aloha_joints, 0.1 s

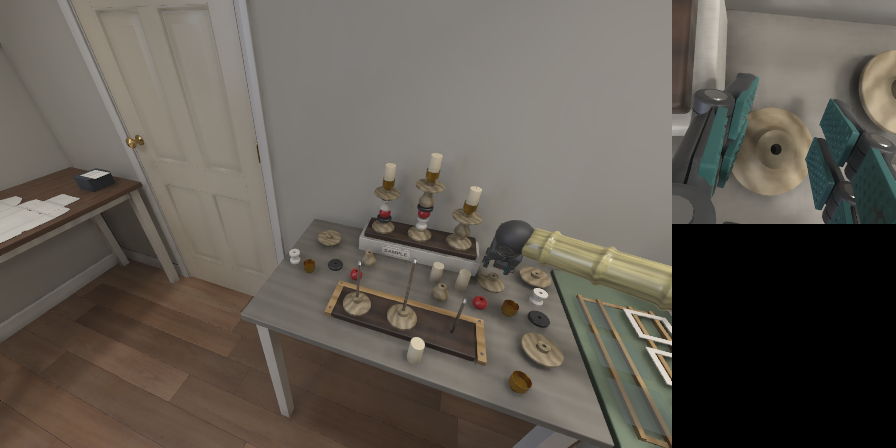R joints 90 53 78 100 -127 -69 -101, 882 -340 86, 53 -21 -82, -37 -93 0, 47. Torso joints 609. Base. Camera 136 19 694, 79 19 -58, 23 -97 0
[1.578, 0.918, 1.366, 1.746, -2.215, -1.204, -1.758, 0.42, 0.609, 0.000, 0.000, 0.000]

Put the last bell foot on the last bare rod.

[1.578, 0.916, 1.365, 1.745, -2.216, -1.209, -1.749, 0.42, 0.609, 0.000, 0.000, 0.000]
